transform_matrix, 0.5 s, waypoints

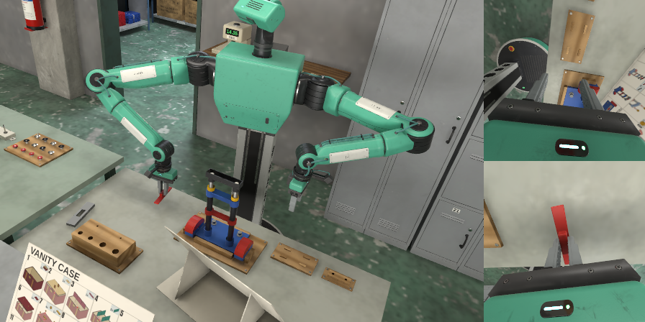R 316 -304 71, 0 0 -100, -7 -100 0, 14. L 387 258 241, 0 -1 -100, 98 -21 0, 60. Base. Camera 1537 269 1141, -82 -16 -55, -26 96 10
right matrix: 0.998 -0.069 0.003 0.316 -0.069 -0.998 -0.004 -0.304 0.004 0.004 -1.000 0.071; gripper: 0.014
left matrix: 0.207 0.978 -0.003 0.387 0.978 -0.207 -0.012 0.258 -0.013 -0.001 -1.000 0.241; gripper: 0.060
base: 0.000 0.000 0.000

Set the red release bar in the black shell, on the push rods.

right matrix: 0.917 0.399 0.003 0.420 0.399 -0.917 -0.001 -0.245 0.002 0.002 -1.000 0.214; gripper: 0.000
left matrix: 0.207 0.978 -0.004 0.387 0.978 -0.207 -0.012 0.258 -0.012 -0.001 -1.000 0.241
